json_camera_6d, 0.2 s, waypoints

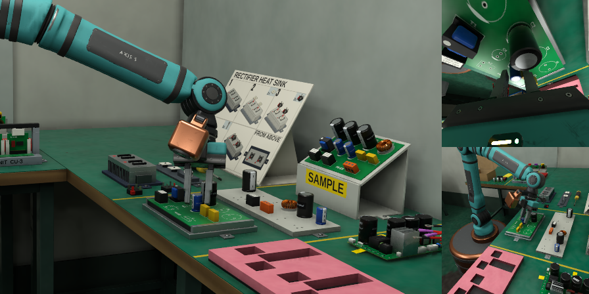R -50 110 1556, -5 96 -27, 100 5 -2, 30. Camera 442, 4 -98 -18
{"arm": {"position": [-0.050, 0.110, 1.556], "rotation": [0.008, 0.268, 0.963, 0.998, 0.050, -0.022], "gripper": 0.030}}

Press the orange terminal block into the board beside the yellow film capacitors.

{"arm": {"position": [-0.050, 0.092, 1.553], "rotation": [0.008, 0.268, 0.963, 0.998, 0.050, -0.022], "gripper": 0.030}}
